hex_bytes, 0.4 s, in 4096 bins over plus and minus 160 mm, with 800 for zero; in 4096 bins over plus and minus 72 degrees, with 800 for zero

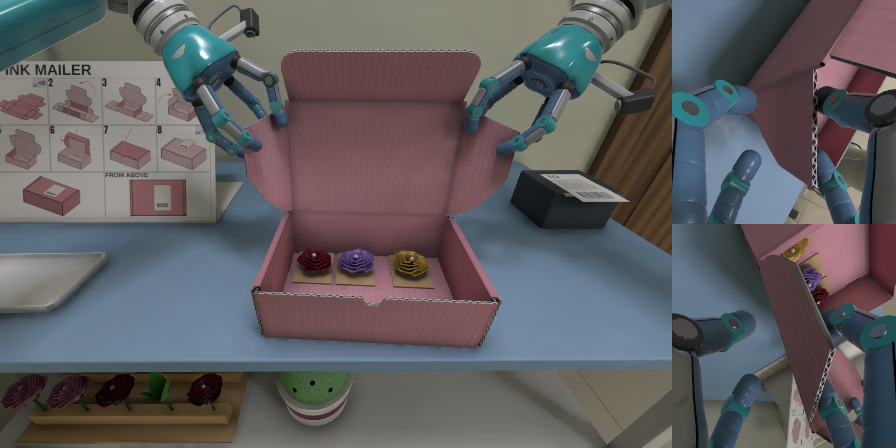R 194 96 363, -58 82 -6, -80 -58 -19, 51, tips 0 -32 123, 32 0 123, 0 32 123, -32 0 123. L -95 94 366, 61 79 -6, 79 -61 -6, 51, tips 0 32 123, 32 0 123, 0 -32 123, -31 0 123. Base. Head 0 32. Camera 287, 0 53 85, 100 0 0

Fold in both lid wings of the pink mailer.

8EC88B8567FF71C8EDACF80084A7FE7AE8008008007AA80184F8007FF77B84F8327EE8837DDADF8007B37FF7AA8007FA80085E804849800803800800800800800
